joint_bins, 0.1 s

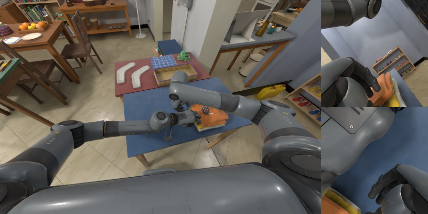R joints 44 51 -59 114 58 -96 -33, 486 -197 104, 11 -70 -70, -10 70 -71, 24, tips 17 27 123, 25 67 125, 6 68 124, -14 67 121. L joints 46 29 -87 96 -39 -1 89, 369 -220 104, 7 -56 -82, -12 81 -57, 25, tips 17 -26 124, 25 -67 125, 6 -67 125, -14 -68 121. Torso joints 685. Camera 122 -7 649, 57 -6 -82, -10 -99 0

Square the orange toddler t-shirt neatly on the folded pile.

126 131 131 130 131 130 126 68 128 128 128 128 128 128 128 128 128 128 128 128 142 128 118 130 134 122 134 71 128 128 128 128 128 128 128 128 128 128 128 128 128
